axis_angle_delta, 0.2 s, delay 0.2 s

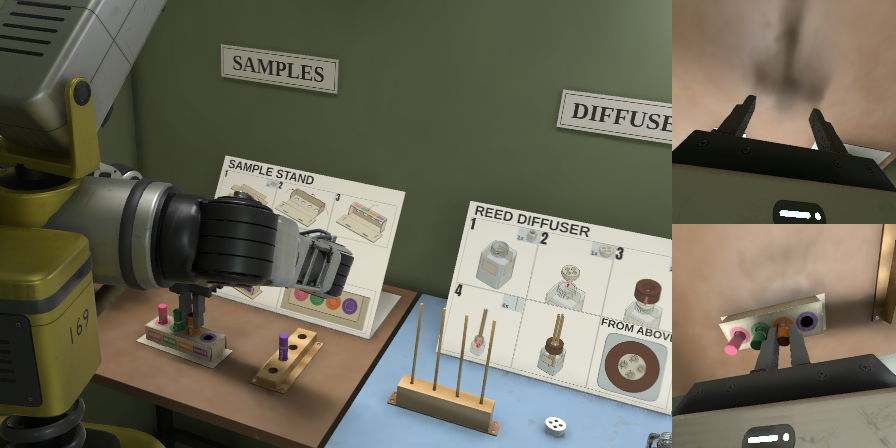R 435 -41 64, 0 0 -100, -34 -94 0, 15. L 583 136 61, 0 0 -100, 96 -29 0, 75. Base. Camera -652 -402 782, 91 8 -41, 11 -99 5

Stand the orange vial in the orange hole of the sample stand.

right position: 0.0 0.0 -0.2; gripper: 2.6
left position: 0.0 0.0 0.0
base: 0.0 0.0 0.0
